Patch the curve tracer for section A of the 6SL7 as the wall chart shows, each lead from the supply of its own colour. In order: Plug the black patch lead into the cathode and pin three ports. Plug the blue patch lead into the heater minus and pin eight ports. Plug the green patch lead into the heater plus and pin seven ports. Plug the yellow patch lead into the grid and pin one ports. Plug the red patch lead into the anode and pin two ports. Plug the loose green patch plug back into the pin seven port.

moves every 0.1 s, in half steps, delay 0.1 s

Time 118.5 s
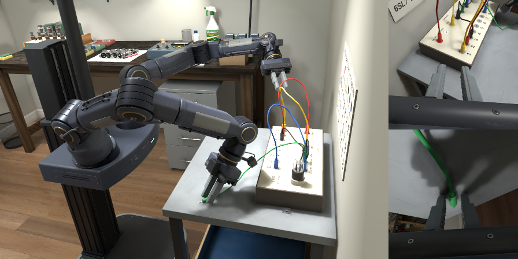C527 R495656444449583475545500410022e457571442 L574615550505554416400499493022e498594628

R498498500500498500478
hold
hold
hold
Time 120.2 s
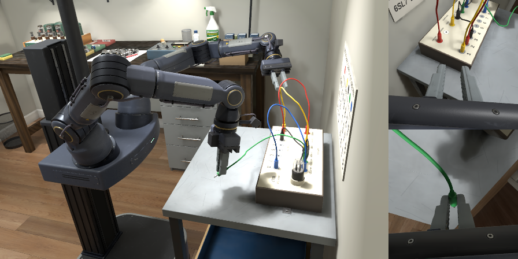C527 R509637453488598486530490405011e444555440 L574615550505554416400499493022e498594628

R557470545506510464500
R559474544506510464500
R560478542506510464500
R560482538506510464500
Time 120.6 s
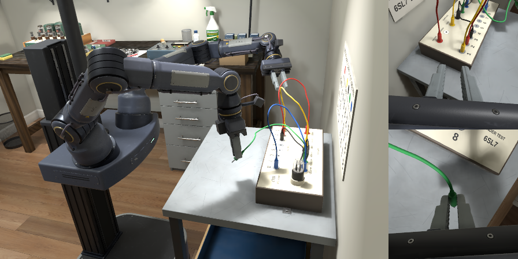C527 R522631463514598490518487403011e443552442 L574615550505554416400499493022e498594628

R559486536507512462500
R554492529507512462500e505500503
R551494521505510462500
R549500513505510462500
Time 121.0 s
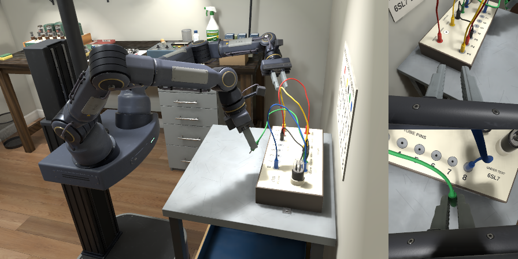C527 R536628470540591491506488401011e444551444 L574615550505554416400499493022e498594628

R546502508505512462500
R538506499506512464500
R533508494506510464500
R528512489506510464500
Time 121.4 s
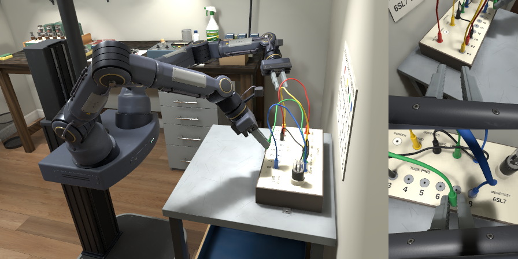C527 R547630471565575490494492401011e445549448 L574616550505554416400499493022e498594628

R523516490506510466500e513510506
R518520489506510466500
R516520487506510468500
R511512492506506477500
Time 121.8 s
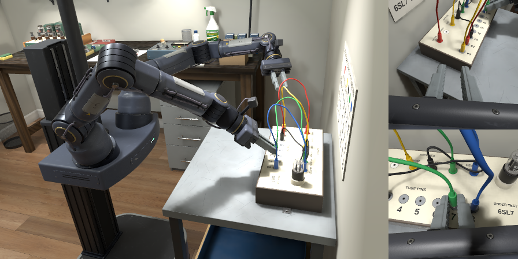C527 R551634469579560488486498401011e447551448 L574616550505554416400499493022e498594628

hold
hold
hold
hold
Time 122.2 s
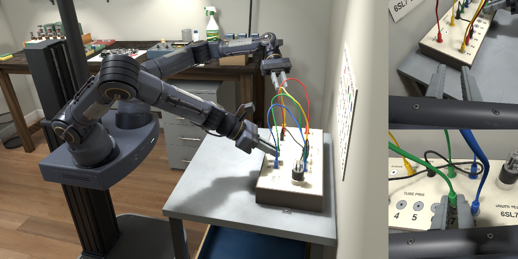C527 R552635468583555487485500401011e448557443 L574615550505554416400499493022e498594628

hold
hold
hold
hold
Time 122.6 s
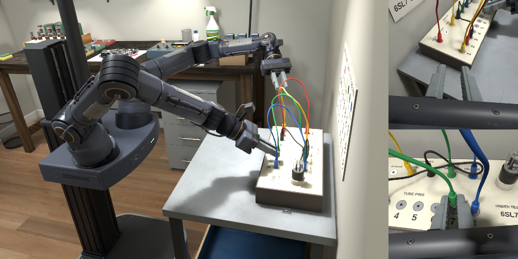C527 R552635468583555487485500401011e448557443 L574615550505554416400499493022e498594628

hold
R498502500
R498506500
R498514500
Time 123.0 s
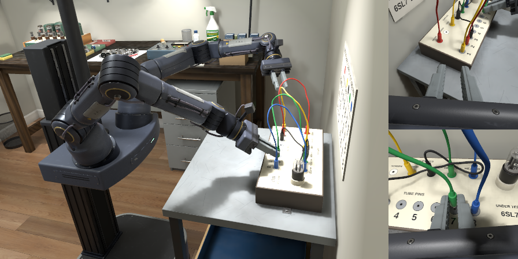C527 R552635468583555487485500401011e449557443 L574615550505554416400499493022e498594628

R498518498
R498512498
R498508498500500500500
hold
